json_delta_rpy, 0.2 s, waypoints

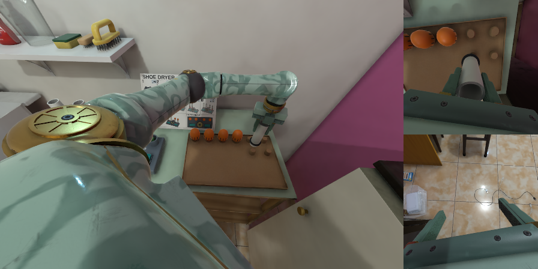R -203 -454 516, -41 -42 -81, -84 51 16, 110. L 564 207 956, 0 2 -100, 48 -88 -1, 39. Base. Head 50 49. Camera 109 60 1392, 43 50 -75, 76 -65 0

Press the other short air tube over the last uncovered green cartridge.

{"right": {"position": {"x": 0.3, "y": -0.5, "z": -0.4}}, "left": {"position": {"x": -41.2, "y": 40.4, "z": 10.6}, "rotation": {"roll": 0.7, "pitch": 0.8, "yaw": 2.5}, "grip": 0.27}, "base": {"forward": 0.1, "left": -0.1, "turn_left": 0.0}}
